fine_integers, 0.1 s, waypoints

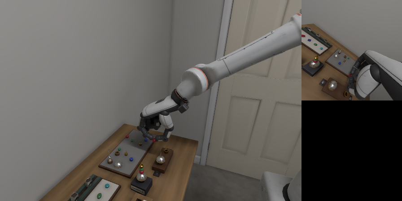R 589 -17 89, 1 0 -100, 100 -2 1, 0, tips 25 51 154, 26 80 157, 9 64 89, -14 61 80, -31 59 72. Camera 391 516 497, 34 -85 -39, -93 -38 1
58883,-1702,8894,22328,21945,100,0,2456,5137,15445,2625,7987,15703,923,6418,8911,-1400,6119,7956,-3117,5923,7215

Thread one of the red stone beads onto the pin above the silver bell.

55383,1699,9955,22487,21948,76,68,2449,5594,15260,2604,7578,15463,928,6341,8982,-1417,6156,7928,-3032,5877,7255
